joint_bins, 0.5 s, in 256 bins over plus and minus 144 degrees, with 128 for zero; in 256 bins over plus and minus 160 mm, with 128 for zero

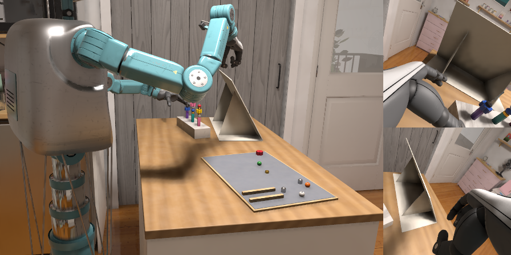R joints 66 33 -19 96 52 -104 25, 554 -254 322, -2 18 -98, 99 12 0, 14, tips 17 26 106, 17 67 108, 6 43 74. L joints 52 14 3 35 77 -68 -6, 635 193 94, -8 -93 -37, -99 4 12, 96, tips 15 12 123, 21 -106 124, 4 -106 125. Torso joints 382. Base. Camera -360 -1256 463, 57 77 -27, 81 -59 2

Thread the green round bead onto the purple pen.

124 138 136 124 132 129 121 36 128 128 128 128 128 128 128 128 128 128 128 128 128 128 128 128 255 128 128 128 128 128 128 128 128 128 128 128 128 128
